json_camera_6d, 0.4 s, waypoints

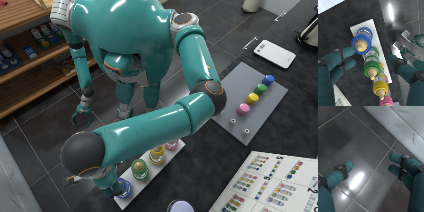R -513 120 1099, -33 88 33, -93 -25 -26, 61, tips 0 -39 145, 12 39 146, -12 39 146. L -136 201 485, -4 51 86, -38 -80 46, 55, tips 0 37 145, 12 -36 146, -12 -35 146. Base. Camera 1536, 3 -51 -86
{"right": {"position": [-0.513, 0.120, 1.099], "rotation": [0.149, 0.397, -0.905, -0.931, -0.253, -0.264], "gripper": 0.061, "thumb": [0.000, -0.039, 0.145], "index": [0.012, 0.039, 0.146], "middle": [-0.012, 0.039, 0.146]}, "left": {"position": [-0.136, 0.201, 0.485], "rotation": [-0.924, 0.308, -0.225, -0.379, -0.802, 0.462], "gripper": 0.055, "thumb": [0.000, 0.037, 0.145], "index": [0.012, -0.036, 0.146], "middle": [-0.012, -0.035, 0.146]}, "base": [0.000, 0.000, 0.000]}

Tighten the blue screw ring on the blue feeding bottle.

{"right": {"position": [-0.441, 0.172, 0.958], "rotation": [0.453, 0.010, -0.891, -0.891, -0.036, -0.453], "gripper": 0.061, "thumb": [0.000, -0.039, 0.145], "index": [0.012, 0.039, 0.146], "middle": [-0.012, 0.039, 0.146]}, "left": {"position": [-0.137, 0.204, 0.484], "rotation": [-0.300, 0.814, -0.497, -0.953, -0.275, 0.124], "gripper": 0.056, "thumb": [0.000, 0.037, 0.145], "index": [0.012, -0.036, 0.146], "middle": [-0.012, -0.036, 0.146]}, "base": [0.000, 0.000, 0.000]}
